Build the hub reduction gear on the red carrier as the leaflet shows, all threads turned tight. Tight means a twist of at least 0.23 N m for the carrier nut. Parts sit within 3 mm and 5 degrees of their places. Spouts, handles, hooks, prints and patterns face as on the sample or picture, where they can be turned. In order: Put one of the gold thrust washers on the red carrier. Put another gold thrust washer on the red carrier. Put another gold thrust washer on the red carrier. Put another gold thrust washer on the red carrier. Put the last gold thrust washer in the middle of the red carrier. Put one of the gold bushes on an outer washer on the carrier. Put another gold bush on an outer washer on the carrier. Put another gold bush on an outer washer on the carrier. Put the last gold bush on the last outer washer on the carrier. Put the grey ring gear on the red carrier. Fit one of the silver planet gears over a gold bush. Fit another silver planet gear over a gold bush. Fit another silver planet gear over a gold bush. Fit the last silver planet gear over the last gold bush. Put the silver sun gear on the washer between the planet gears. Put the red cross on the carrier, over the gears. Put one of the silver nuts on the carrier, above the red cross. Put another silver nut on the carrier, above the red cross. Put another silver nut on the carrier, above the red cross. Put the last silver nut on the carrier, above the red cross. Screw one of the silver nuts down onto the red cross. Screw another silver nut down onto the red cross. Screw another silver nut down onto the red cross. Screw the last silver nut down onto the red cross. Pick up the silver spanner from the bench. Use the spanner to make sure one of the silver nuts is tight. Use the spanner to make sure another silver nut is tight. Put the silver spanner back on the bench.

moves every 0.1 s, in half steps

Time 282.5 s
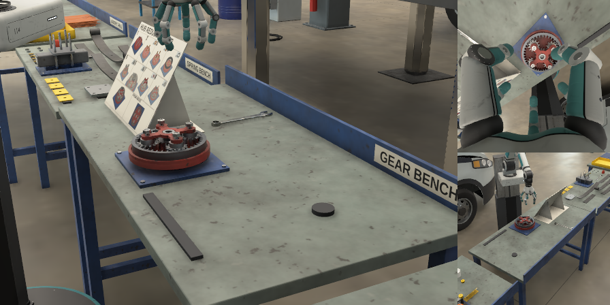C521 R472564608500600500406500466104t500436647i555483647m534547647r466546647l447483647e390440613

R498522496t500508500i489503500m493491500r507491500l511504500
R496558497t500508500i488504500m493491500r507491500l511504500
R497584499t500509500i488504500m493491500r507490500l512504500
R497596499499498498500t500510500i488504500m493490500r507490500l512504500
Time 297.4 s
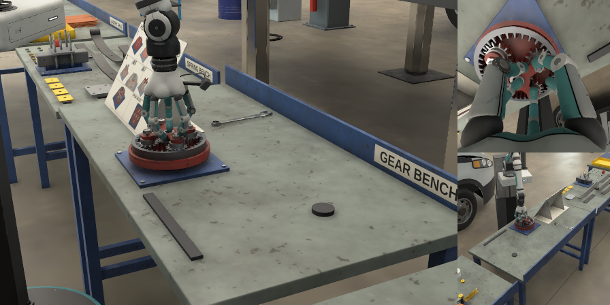C521 R460616591501600499408501462042t500471646i523477645m520522646r483523646l473490647e416461600

R533504427i504515502m496502500l500501500
R570508470m498501500
R578502526
R550498566
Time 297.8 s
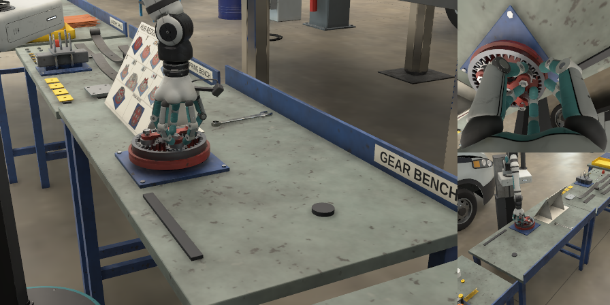C521 R469616584499600501407500462041t500471646i528491647m517524646r483523647l466503646e419466597

R504502578l508487501
R469502535r496491500l502497500
R457504480r494491500
R462502468m496501500r498497500
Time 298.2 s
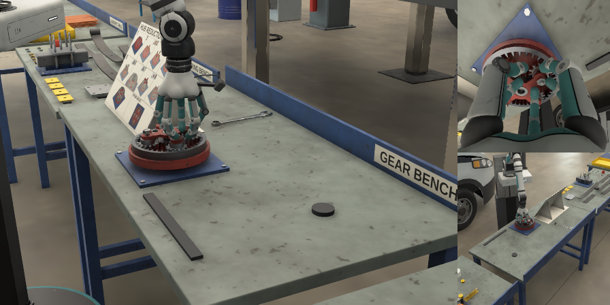C521 R467616591499600499407499462042t500471646i528492647m518523646r484524647l473491647e419464601

R484496484m498501500r499499500
Ri500499500
hold
R499496498
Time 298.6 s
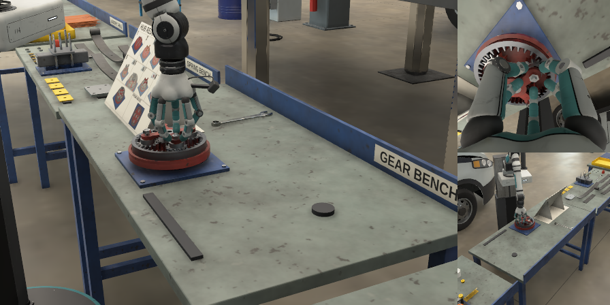C521 R465616589500600500407500463041t500471646i527491647m516524646r483523647l473491647e418464600

R496482497m501500500
R489466501
R473454508500498500500
R453454514
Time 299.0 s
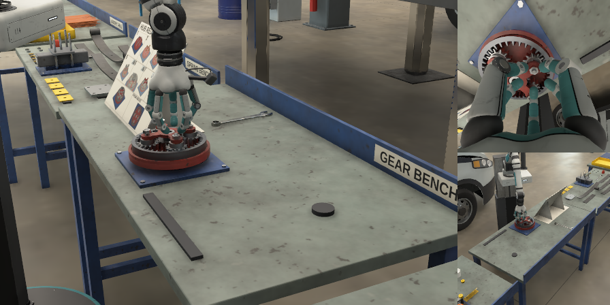C521 R464611589500600500407500463042t500471646i527491647m517523646r483523647l473491647e414458601

R436472521500498500500
R427496524500496500500
R438524520
R458542514
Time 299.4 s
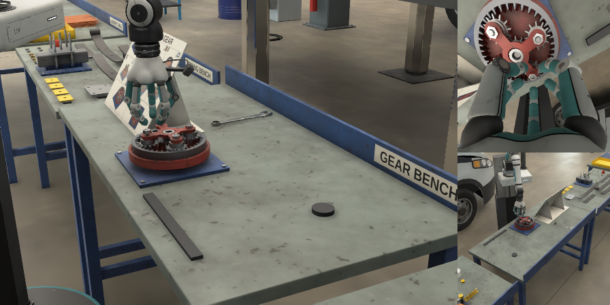C521 R450608594500600500408500460042t500471646i527491647m517524646r483523647l473491647e408453603

R478542505
R489528501
R497514499
hold
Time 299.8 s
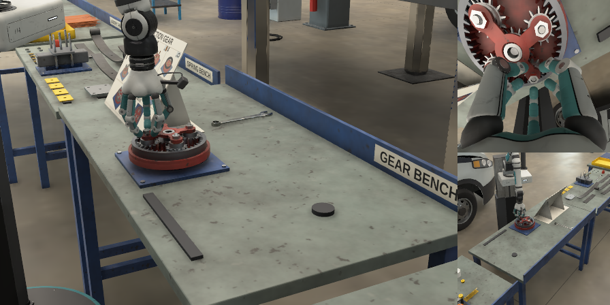C521 R447615596500600500408500460042t500471646i527491647m517524646r483523647l473491647e413457603

R497498499
hold
R496498500
R490500515
R481502524
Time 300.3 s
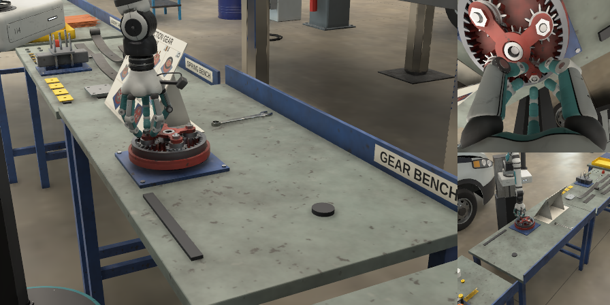C521 R446616597500600500408500460042t500471646i527491647m517524646r483523647l473491647e413457604

R468502499
R462500468
R492500445i498502499
R534498442
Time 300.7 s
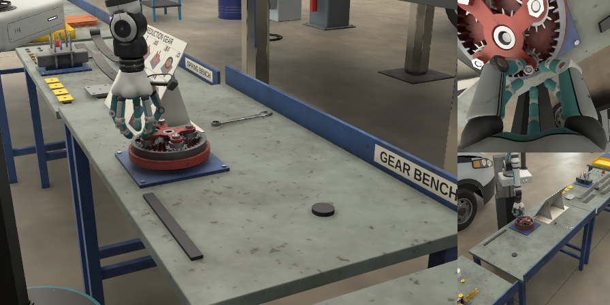C521 R442616593501600500408500460046t500464649i528490647m517524646r483523647l473491647e411456601

R563500474501500502500t500508498
R573498521t500503499
R548498563t500501500
R494500581t500499500l507497498
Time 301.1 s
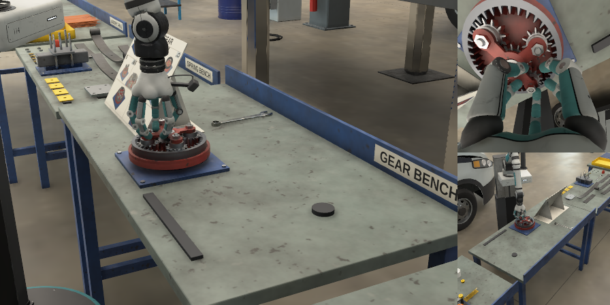C521 R453616595499600500409499459047t500472646i528491647m517524646r489535648l471491647e415459603

R446498559r494488499l502500499
R416498517r497491498
R421500464m486500499r499498499
R460500426i498503499m491499499
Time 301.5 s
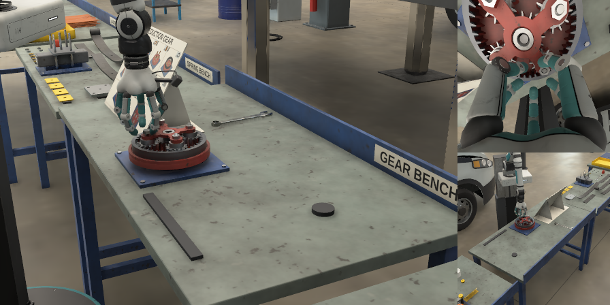C521 R442616600501600500409501459043t500471647i531479648m519524647r483523646l473491646e412456605

R508502423i495510498m497499499r500501500
R560500442i497505499
R575502491t500511497m501500500
R571498546t500503499i500501500
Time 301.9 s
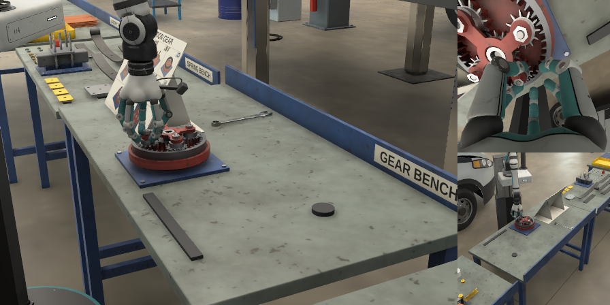C521 R448616590499600501409499459042t500471647i527491647m516523646r483524646l464503646e413459599

R533496577l508489500
R475498580t500499500l506493499
R435498543r497486498l502498500
R410498495m494498499r500495499l501499500
